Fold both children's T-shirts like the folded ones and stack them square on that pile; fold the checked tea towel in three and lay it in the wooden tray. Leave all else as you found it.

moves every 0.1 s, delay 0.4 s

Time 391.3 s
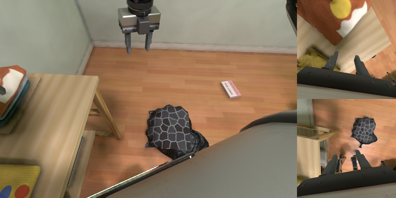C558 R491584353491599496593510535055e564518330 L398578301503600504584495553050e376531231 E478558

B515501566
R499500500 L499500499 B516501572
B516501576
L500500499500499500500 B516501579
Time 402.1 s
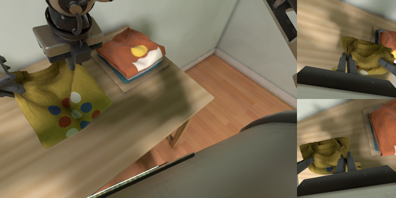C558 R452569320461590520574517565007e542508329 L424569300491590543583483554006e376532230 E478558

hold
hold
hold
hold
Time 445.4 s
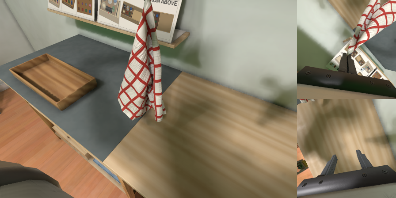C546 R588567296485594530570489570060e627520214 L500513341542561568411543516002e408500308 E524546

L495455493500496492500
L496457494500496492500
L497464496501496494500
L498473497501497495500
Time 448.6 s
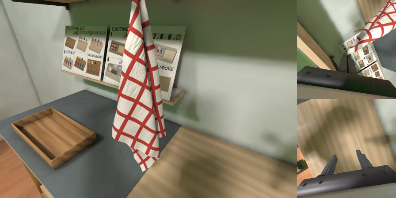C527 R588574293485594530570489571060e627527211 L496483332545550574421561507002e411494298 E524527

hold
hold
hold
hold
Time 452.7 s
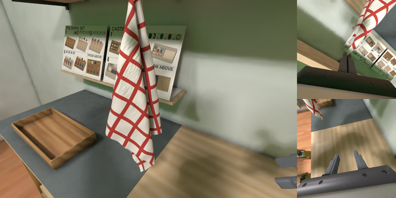C527 R569570302451575545559491580044e627532212 L496483331545550574411531534002e411494298 E524527

R479497506504494512500 L500500500506507510500
R479497506504494512500e499508510 L500500500506507510500
R479497506504494512500e498511511 L500500500506506510500
R479496506504494512500e497517512 L500500500507506510500
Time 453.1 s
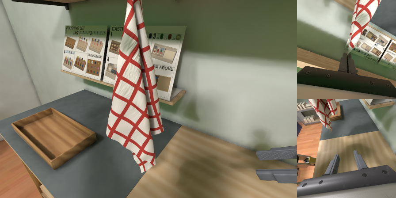C527 R560568306435561545553494585044e627535215 L496483331545550574412513545002e411494298 E524527

R479496506504494513500e496518513 L500500500507507510500
R480497505504495512500 L500500500506507510500
R484497504504496510500 L500500500505506508500
R488498502503496508500 L500500500504504506500
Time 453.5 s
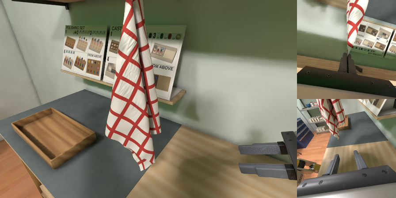C527 R551567308421546542546498589044e626540220 L496482331545550574416496554002e411494299 E524527

R494499501 L500500500502502504500
R498500501
hold
R500500500
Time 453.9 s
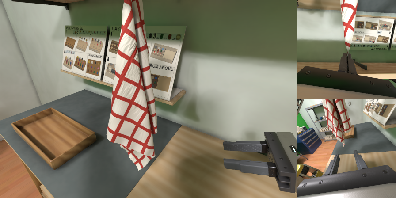C527 R543565310412530538539500592044e624547225 L496483331545550574423480561002e411494299 E524527

hold
hold
R500500499
hold
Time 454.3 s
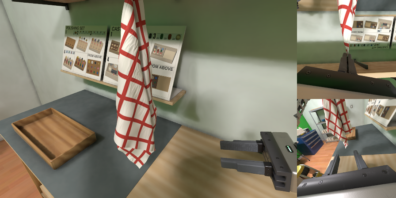C527 R542565311411527537538500592044e624549226 L496483331545550574424477561002e411494299 E524527

hold
hold
hold
hold
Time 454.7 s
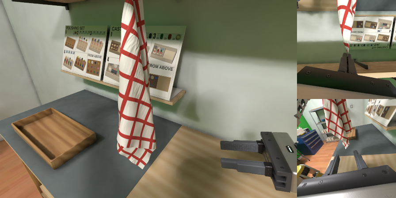C527 R542565310411528537538500592044e624549226 L496483331545550574424478561002e411494299 E524527

hold
hold
hold
R499500500
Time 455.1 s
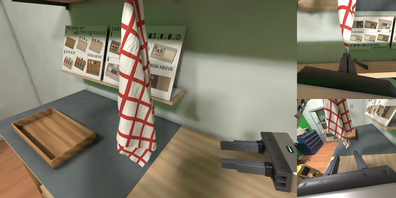C527 R542565310411528537538500592044e624549226 L496483331545550574424478561002e411494299 E524527

hold
hold
hold
hold
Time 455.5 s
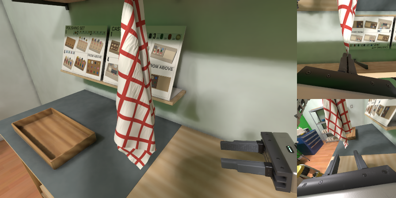C527 R542565310411528537538500592044e624549226 L496483331545550574424478561002e411494299 E524527

hold
hold
hold
hold
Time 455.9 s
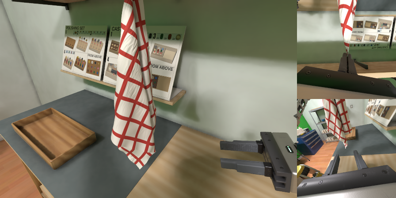C527 R542565310411528537538500592044e624549226 L496483331545550574424478561002e411494299 E524527

hold
hold
hold
hold
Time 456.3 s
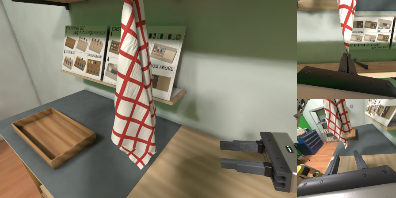C527 R542565310411528537538500592044e624549226 L496483331545550574424478561002e411494299 E524527

hold
hold
hold
hold
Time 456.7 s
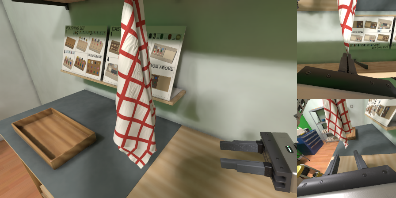C527 R542565310411528537538500592044e624549226 L496483331545550574424478561002e411494299 E524527

hold
hold
hold
R501501500500499500500 L501500498500502500500
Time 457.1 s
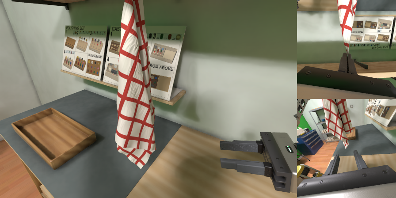C527 R542565310411528537538500592044e624549226 L496483331545550574424478561002e411494299 E524527

R503501501500498500500 L503500497500504500500
R504501502500497500500 L505500495500506500500
R504501502500496500500 L507501494500507500500
R504501502500496500500 L508501493500508500500
R505501502500496500500 L507501493500508500500e497502499
R505501502500495500500 L507501493500508500500
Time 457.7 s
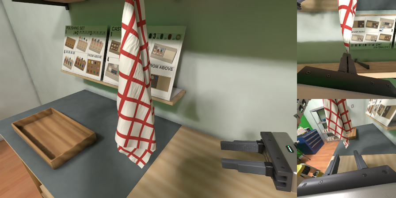C527 R543565311411528535536500593044e624550226 L497483331548550572426478564002e411495299 E524527

R504501502500495500500 L507500493500508500500
R504502502500496500500 L507501494500508500500
R505502502500496500500 L506500493500508500500
R505501502500496500500 L507501493500508500500
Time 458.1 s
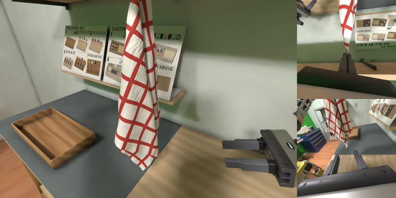C527 R545566311408528529530500595044e623551228 L500483328556550566434478572002e410496299 E524527

R505501502500496500500 L507501493500507500500
R505501502500496500500 L507501493500508500500
R504501502500496500500 L507500493500508500500
R504501502500496500500 L507501493500508500500
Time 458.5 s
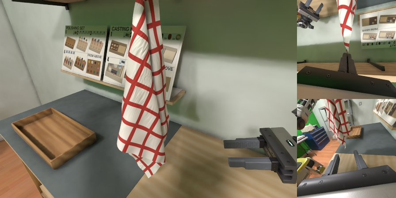C527 R547567312407528523524500597044e622551231 L503483325563550559443478579002e410497300 E524527

R505502502500496500500 L507501493500508500500
R505501502500495500500 L506501493500508500500
R505501502500495500500 L506500493500507500500
R504501502500496500500 L506500493500507500500
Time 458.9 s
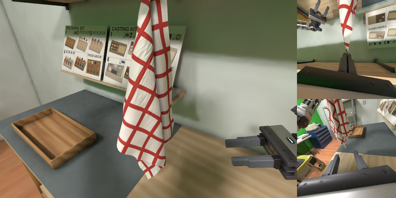C527 R549567313405527517518500598044e621552234 L506484322569550552453478585002e410498301 E524527

R504502502500496500500 L507500492500508500500
R505501502500496500500 L507501492499508500500
R505501502500496500500 L507501493500508500500
R505501502500496500500 L507501493500508499500
